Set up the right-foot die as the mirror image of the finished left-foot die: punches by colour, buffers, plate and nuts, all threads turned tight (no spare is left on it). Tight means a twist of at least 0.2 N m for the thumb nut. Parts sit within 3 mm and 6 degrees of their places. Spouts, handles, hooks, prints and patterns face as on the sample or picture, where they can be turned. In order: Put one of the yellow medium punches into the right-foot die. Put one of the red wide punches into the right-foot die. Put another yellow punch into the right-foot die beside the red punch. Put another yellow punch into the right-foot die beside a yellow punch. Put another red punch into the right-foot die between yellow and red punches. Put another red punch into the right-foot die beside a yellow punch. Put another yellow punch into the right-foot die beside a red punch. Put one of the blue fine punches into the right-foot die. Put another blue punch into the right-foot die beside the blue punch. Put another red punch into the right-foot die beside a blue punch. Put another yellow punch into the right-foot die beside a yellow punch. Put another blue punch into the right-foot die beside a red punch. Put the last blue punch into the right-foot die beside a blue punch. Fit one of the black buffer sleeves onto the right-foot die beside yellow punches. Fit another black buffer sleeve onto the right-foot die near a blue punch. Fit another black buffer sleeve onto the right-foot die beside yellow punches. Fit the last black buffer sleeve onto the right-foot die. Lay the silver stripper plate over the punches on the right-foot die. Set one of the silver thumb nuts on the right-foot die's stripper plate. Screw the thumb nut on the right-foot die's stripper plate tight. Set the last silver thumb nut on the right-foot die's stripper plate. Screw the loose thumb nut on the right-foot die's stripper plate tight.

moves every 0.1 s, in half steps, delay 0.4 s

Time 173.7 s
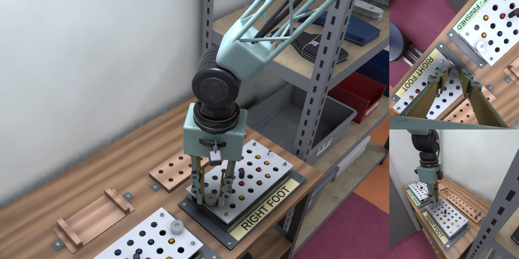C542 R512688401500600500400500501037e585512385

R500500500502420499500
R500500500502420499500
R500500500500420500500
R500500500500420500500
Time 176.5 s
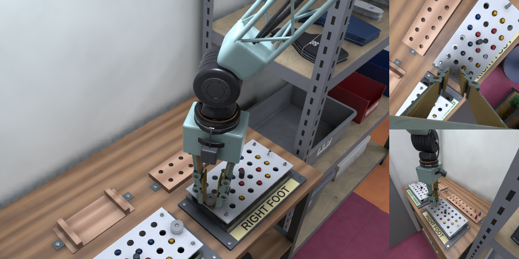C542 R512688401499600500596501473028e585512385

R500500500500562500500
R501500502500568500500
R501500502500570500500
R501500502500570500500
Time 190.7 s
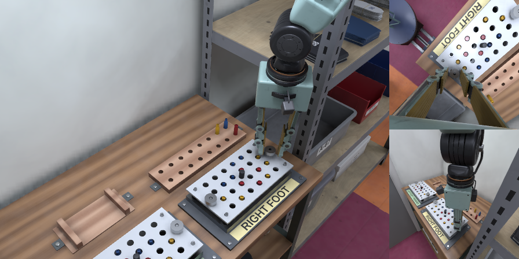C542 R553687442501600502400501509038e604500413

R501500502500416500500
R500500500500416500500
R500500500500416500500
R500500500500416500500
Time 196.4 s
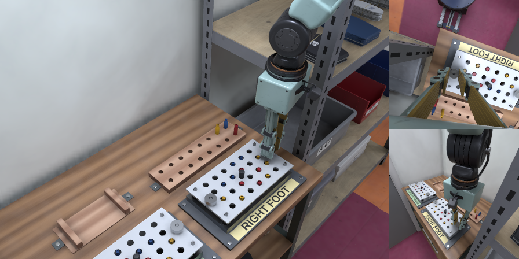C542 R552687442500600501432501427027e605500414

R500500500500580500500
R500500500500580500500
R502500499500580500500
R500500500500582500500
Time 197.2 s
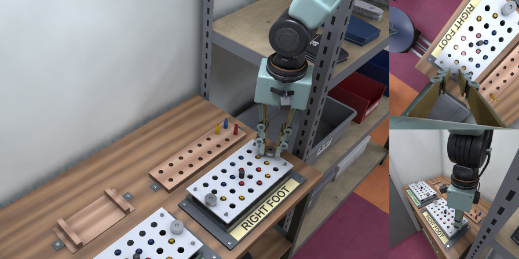C542 R552687442500600500408500538027e605500414

R502500499500580500500
R502500499500580500500
R502498499500580500500
R502498499500572500500
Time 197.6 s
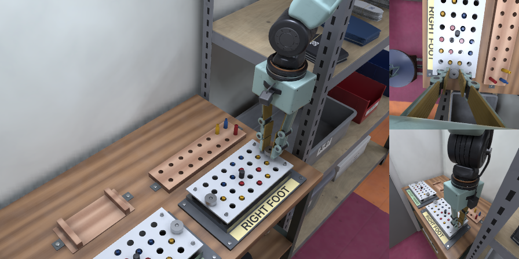C542 R552687442500600500446500584027e605500415

R502498499500540500500
R502498499500512500500
hold
hold
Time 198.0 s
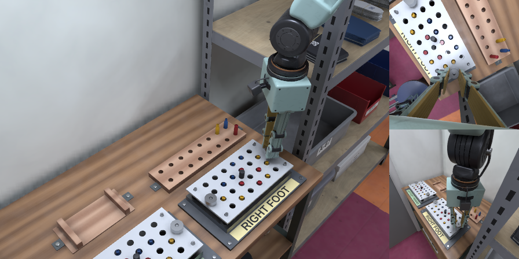C542 R552687442499600500508500600027e605500415

R502498499502500499510
hold
R500498500499498498500
hold
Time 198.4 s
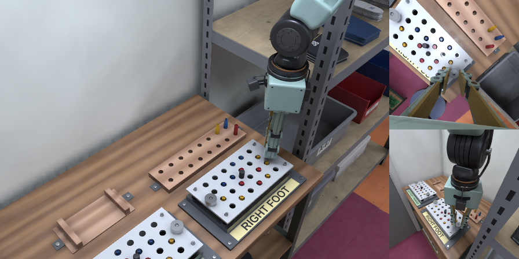C542 R552687442499600500514500599027e605500414

R498502501500494500500
R502502499500482500500
R502502499500464500500
R500500500500440500500
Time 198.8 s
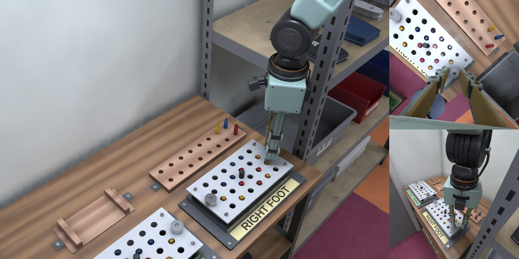C542 R553687442500600500514500599037e605500414

R500500500500424500500
R498500501500418500500
R498500501500416500500
R500500500500416500500
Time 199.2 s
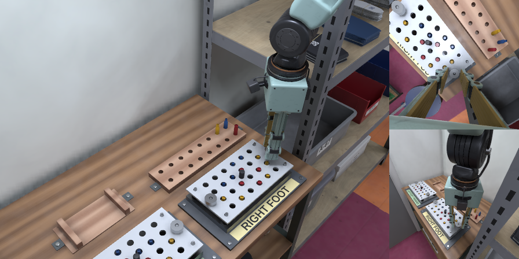C542 R553687442500600500494500600037e605500414

R502500499500418500500
R500500500500418500500
R500500500500418500500
R500500500500418500500
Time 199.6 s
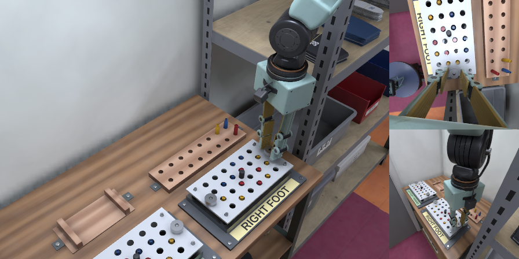C542 R552687442500600500437500578037e605500414

R500500500500418500500
R500500500500416500500
R500500500500416500500
R500500500500418500500
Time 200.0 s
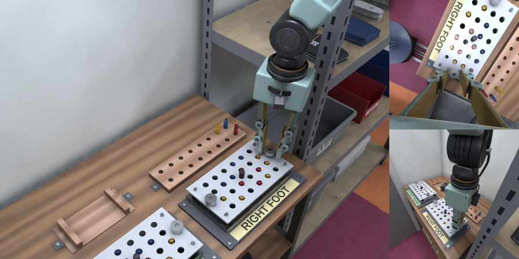C542 R553687442500600500404500528037e605500414

R500500500500418500500
R500500500500418500500
R500500500500418500500
R500500500500418500500
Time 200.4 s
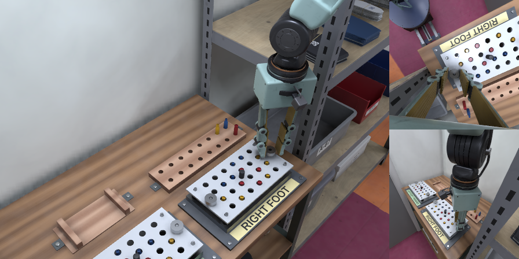C542 R553687442500600500406500466037e605500414

R500500500500418500500
R500500500500418500500
R500500500500418500500
R500500500500418500500
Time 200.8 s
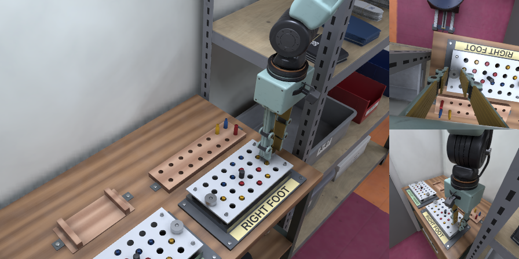C542 R553687442500600500443500418037e605500414

R500500500500416500500
R500500500500416500500
R500500500500418500500
R500500500500418500500
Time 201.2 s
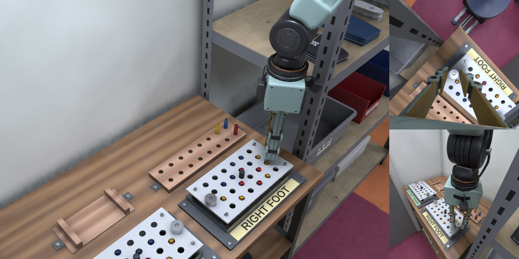C542 R553687442500600500501500400037e605500414

R500500500500418500500
R500500500500418500500
R500500500500418500500
R500500500500418500500
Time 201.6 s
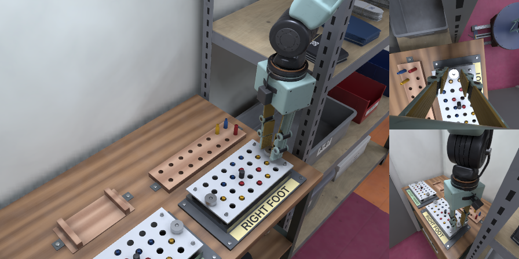C542 R553687442500600500566500425037e605500414

R500500500501418502500
R500500500501416502500
R500498500500418500500
R500500500500418500500
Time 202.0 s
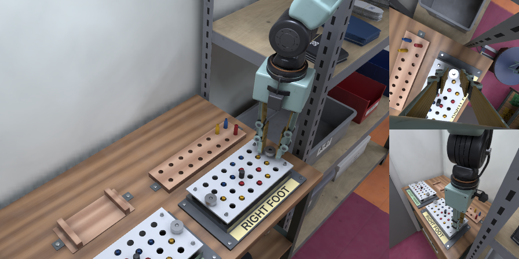C542 R553687442500600500595500469037e605501414

R500500500500418500500
R500500500500442500500
R498500501500476500500
R500500500500496500500
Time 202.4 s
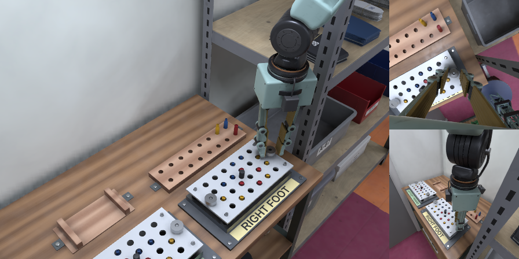C542 R553687442500600500595500530037e605500414

R500500500
R500500500500500500487
hold
hold
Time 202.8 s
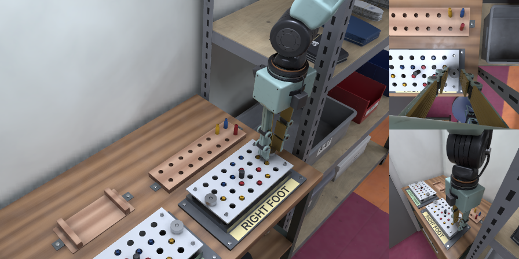C542 R553687442500600500580500561037e605500414

hold
hold
hold
R500500500500502500496
R500500500500512500500
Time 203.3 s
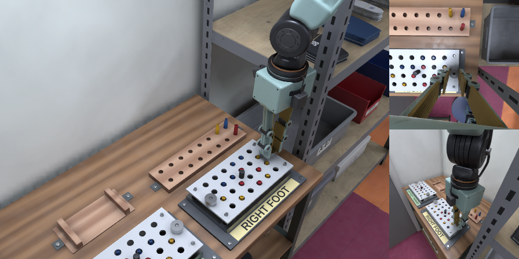C542 R553687442500600500579500561027e605500414

R500500500500526500500
R500500500500548500500
R500500500500570500500
R500500500500580500500
R500500500500582500500
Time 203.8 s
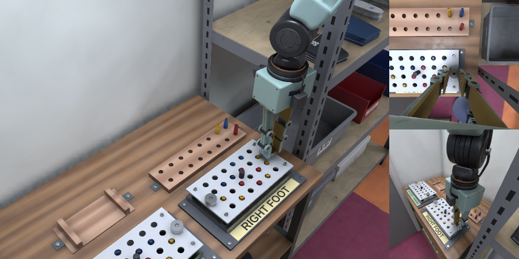C542 R553687442500600500585500553027e605500414

R500500500500582500500
R500500500500582500500
R501500502500582500500
R501500502500584500500
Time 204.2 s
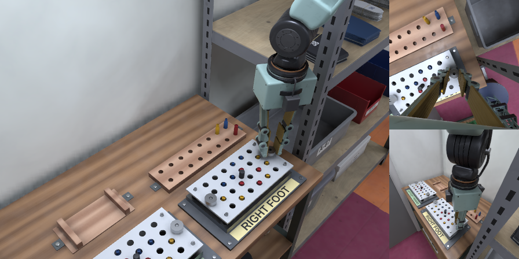C542 R552687442500600500600500507027e605500414

R500500500500584500500
R500500500500582500500
R502500499500582500500
R503498500500582500500
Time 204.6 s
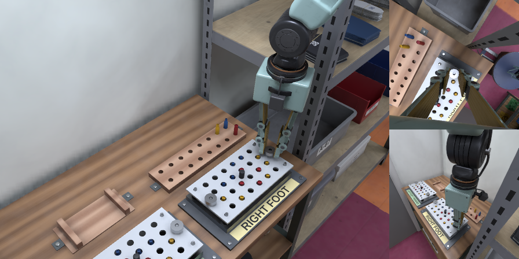C542 R552687442500600500581500441027e605500414

R503498500500582500500
R503498500500584500500
R502498499500584500500
R502498499500582500500
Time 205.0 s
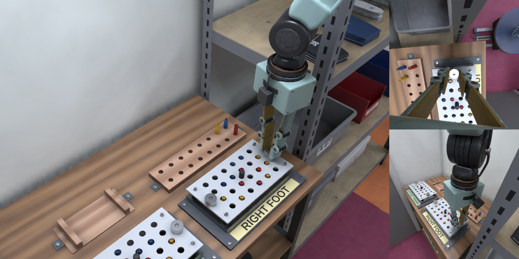C542 R552687442500600500539500408027e605500414

R502498499500582500500
R502498499500582500500
R502498499500582500500
R502498499500584500500
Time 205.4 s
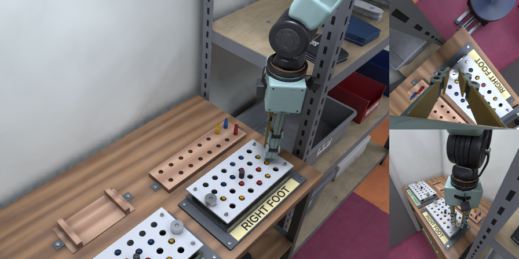C542 R552687442500600500478500402027e605501414

R502498499500584500500
R502498499500582500500
R502498499498582501500
R502498499498582501500
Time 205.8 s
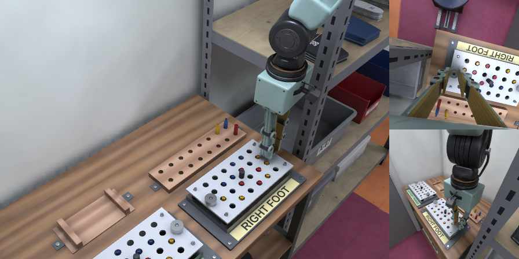C542 R552687442500600500425500433027e605501414

R502498499500582500500
R502498499500582500500
R502498499500584500500
R502498499500584500500
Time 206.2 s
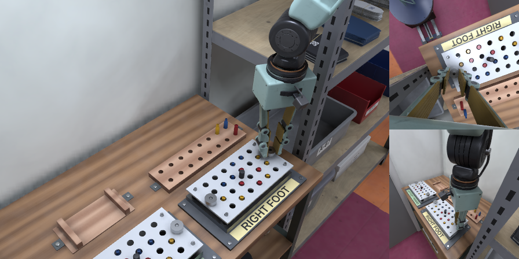C542 R552687442500600500401500489027e605501414

R502498499500582500500
R502498499500582500500
R502498499500582500500
R500498500500584500500
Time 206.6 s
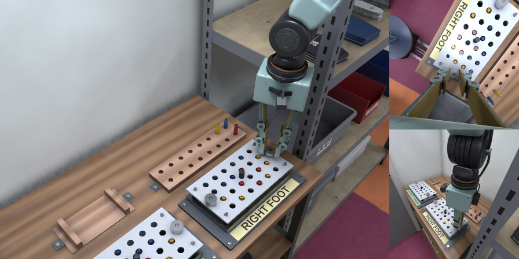C542 R552688442500600500413500549027e605501415

R500498500500582500500
R500498500500582500500
R500498500500572500500
R500498500500542500500
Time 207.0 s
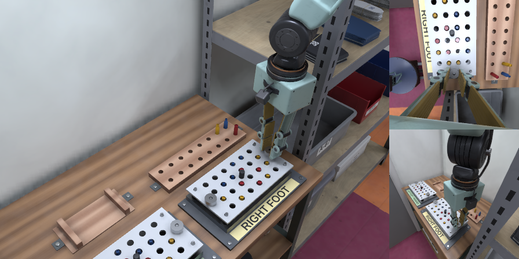C542 R553688442500600500458500591027e605501414

hold
hold
hold
hold
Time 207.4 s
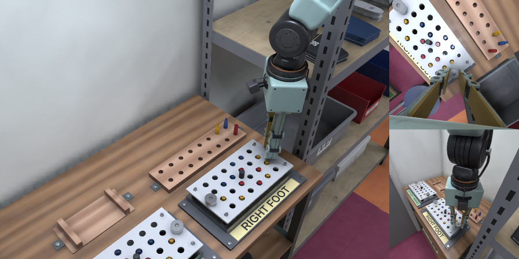C542 R553688442500600500512500599027e605501414

hold
R500496500
hold
hold
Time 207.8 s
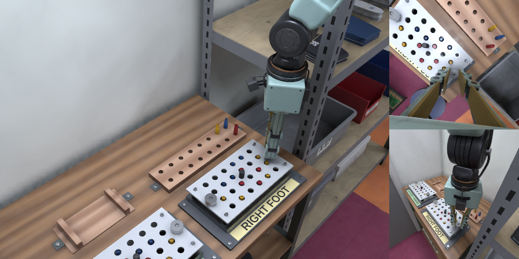C542 R553688442500600500514500599027e605501415

R500500500
hold
hold
hold
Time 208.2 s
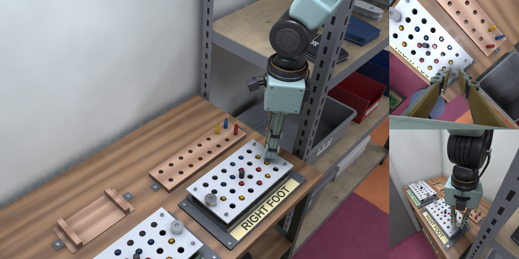C542 R553688442500600500514500599027e605501415

R500500500500500500510
hold
hold
hold
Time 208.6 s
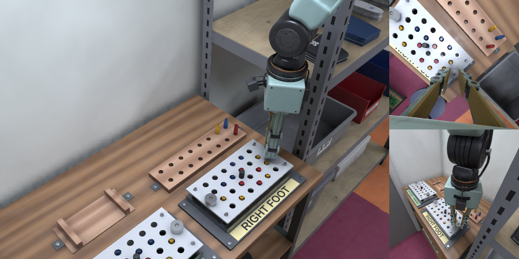C542 R553688442500600500514500599027e605501415

R500500500500498500500
R500498500500484500500
R500498500500468500500
R500498500500446500500
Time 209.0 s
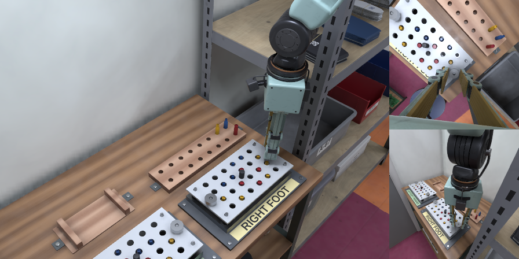C542 R553688442500600500514500599037e605501415

R500500500500426500500
R500500500500418500500
R500500500500418500500
R500500500500418500500
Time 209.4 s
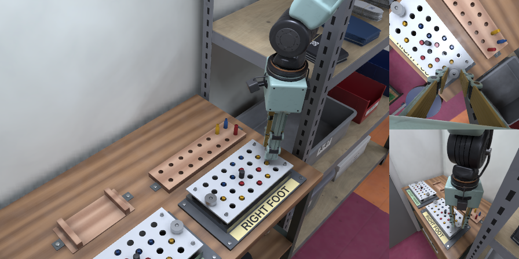C542 R553687442500600500497500600037e605500414

R500500500500416500500
R500500500500416500500
R500500500500418500500
R500500500500418500500
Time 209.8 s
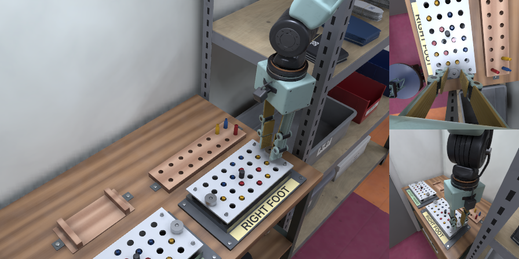C542 R552687442500600500441500580037e605500414

R500500500500418500500
R500500500500416500500
R500500500500418500500
R500500500500418500500
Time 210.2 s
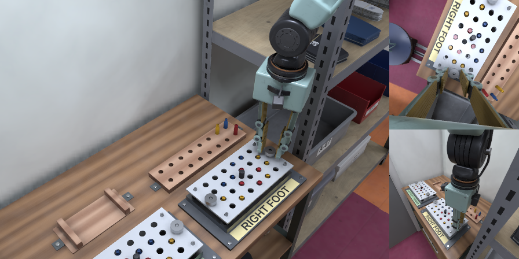C542 R552687442500600500405500531037e605500414

R500500500500418500500
R500500500500418500500
R500500500500416500500
R500500500500418500500
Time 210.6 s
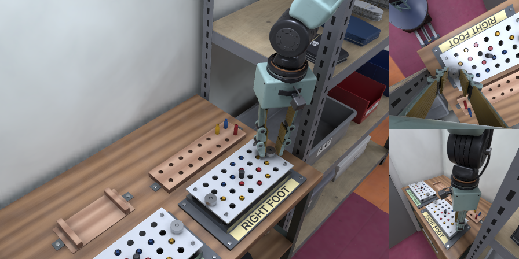C542 R552687442500600500405500469037e605500414

R500500500500418500500
R500500500500416500500
R500500500500416500500
R500500500500418500500
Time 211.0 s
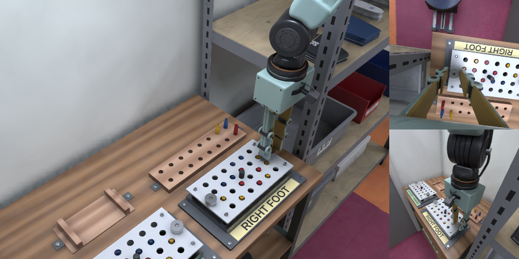C542 R552687442500600500441500420037e605500414

R500500500500418500500
R500500500500418500500
R500500500500418500500
R500500500500418500500
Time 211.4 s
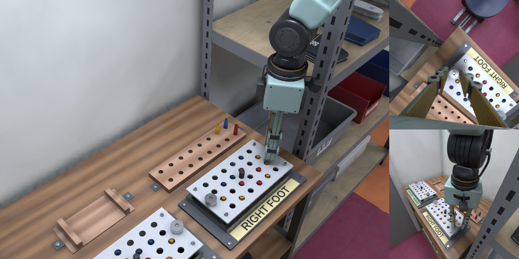C542 R552687442500600500506500400037e605500414

R500500500500418500500
R500500500500416500500
R500500500501416502500
R500500500501418502500
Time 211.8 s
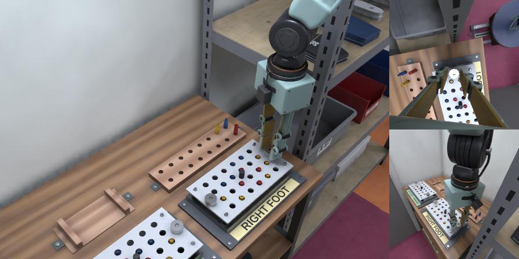C542 R552687442500600500557500418037e605501414

R500500500500418500500
R500500500500418500500
R500500500500418500500
R500500500500418500500
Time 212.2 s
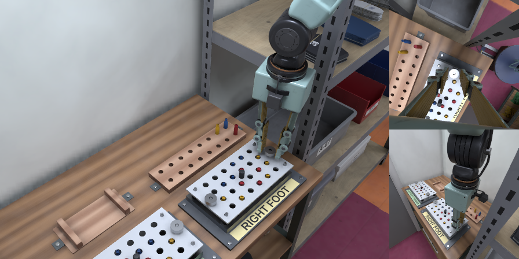C542 R553687442500600500594500466037e605500414

R500500500500418500500
R500500500500436500500
R500500500500468500500
R500500500
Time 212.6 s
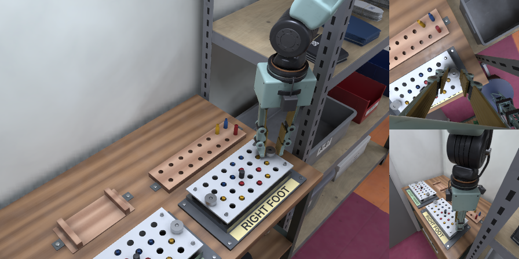C542 R552687442500600500594500535037e605500414

hold
hold
R500500500500502500487
hold
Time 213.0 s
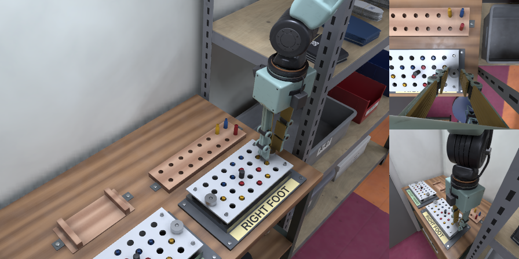C542 R552687442500600500579500561037e605500414

R500500500500500500500
hold
hold
hold
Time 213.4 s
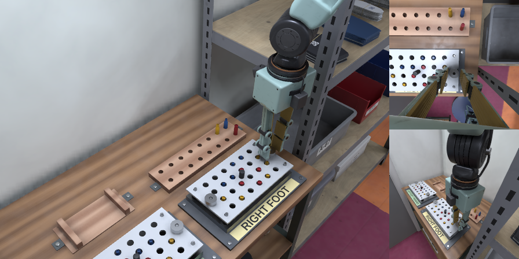C542 R553687442500600500580500560037e605500414

R500500500500508500496
R500500500500522500500
R500500500500544500500
R500500500500566500500
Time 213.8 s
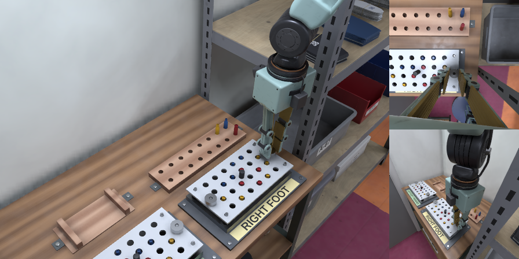C542 R553687442500600500580500560027e605500414

R501500502500578500500
R501500502500582500500
R501500502500584500500
R500500500500584500500
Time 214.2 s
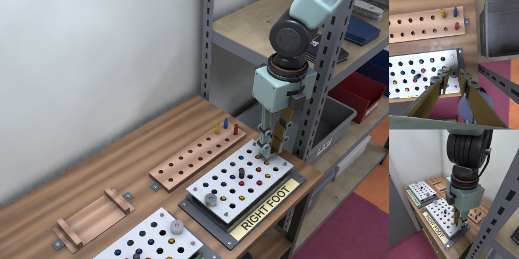C542 R552687442500600500595500533027e605500414

R501500502500582500500
R501500502500582500500
R501500502500582500500
R501500502500584500500
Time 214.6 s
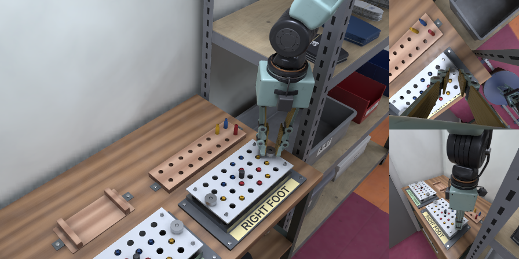C542 R552687442500600500596500472027e605500414

R501500502500584500500
R503500500500584500500
R503500500500582500500
R503500500500582500500
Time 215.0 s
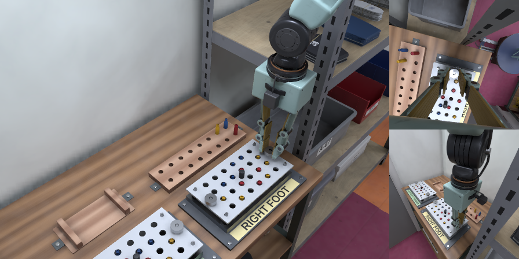C542 R552687442500600500568500427027e605500414

R503500500500582500500
R503500500499584498500
R503500500499582498500
R503500500500582500500
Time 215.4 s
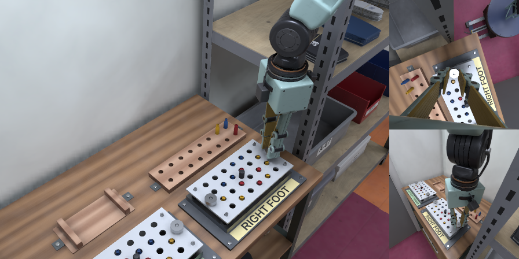C542 R552687442500600500512500401027e605500414

R503500500500584500500
R502500499500584500500
R502500499500582500500
R502500499500582500500
